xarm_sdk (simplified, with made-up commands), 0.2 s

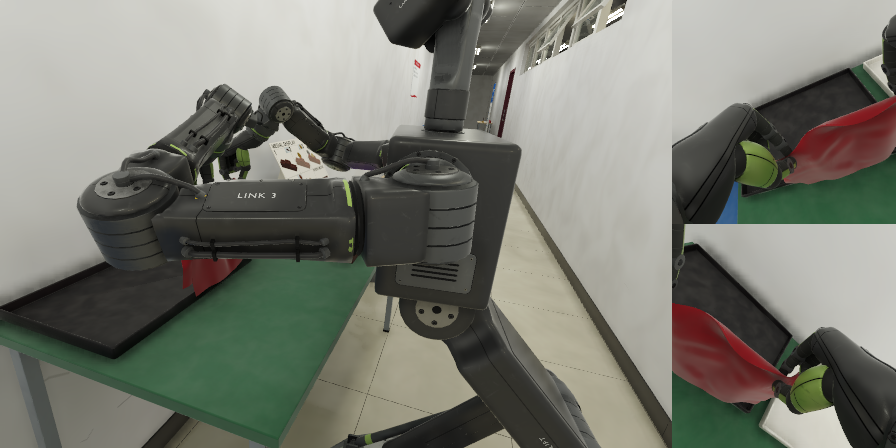R 489 -188 1019, 1 -4 -100, 100 0 1, 0, tips 16 40 122, 17 55 124, 7 45 63, -10 43 56, -22 42 51. L 488 -23 1019, 0 -21 -98, -100 -1 0, 0, tips 16 -39 123, 16 -54 125, 7 -44 67, -10 -42 59, -22 -41 53. Base. Camera 76 620 1235, 17 -93 -33, -98 -20 6
right.set_servo_cartesian([488.5, -187.6, 1018.5, 179.7, 2.1, 90.1])
right.set_gripper_position(0)
right.move_thumb(15.6, 40.1, 122.5)
right.move_index(16.9, 55.0, 123.6)
right.move_middle(6.7, 45.2, 63.0)
right.move_ring(-9.9, 43.1, 56.2)
right.move_little(-22.0, 41.8, 51.1)
left.set_servo_cartesian([488.4, -22.6, 1019.3, 179.9, -12.4, -89.6])
left.set_gripper_position(0)
left.move_thumb(15.8, -39.3, 123.5)
left.move_index(16.4, -54.4, 124.7)
left.move_middle(6.6, -44.1, 66.7)
left.move_ring(-9.8, -41.8, 58.9)
left.move_little(-21.8, -40.8, 53.5)
base.move(0.0, 0.0, 0.0)

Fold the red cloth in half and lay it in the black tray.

right.set_servo_cartesian([487.9, -188.1, 1018.8, 179.6, 2.1, 90.1])
right.move_thumb(16.6, 44.3, 120.4)
right.move_index(17.6, 49.8, 121.6)
right.move_ring(-9.9, 42.7, 56.6)
right.move_little(-21.7, 41.9, 51.0)
left.set_servo_cartesian([487.8, -23.1, 1019.6, 180.0, -12.3, -89.6])
left.move_thumb(15.5, -42.2, 122.6)
left.move_index(17.4, -51.6, 123.8)
left.move_middle(6.6, -44.1, 66.8)
left.move_ring(-9.9, -42.0, 58.5)
left.move_little(-21.2, -40.7, 52.9)
base.move(1.6, 2.4, -0.4)
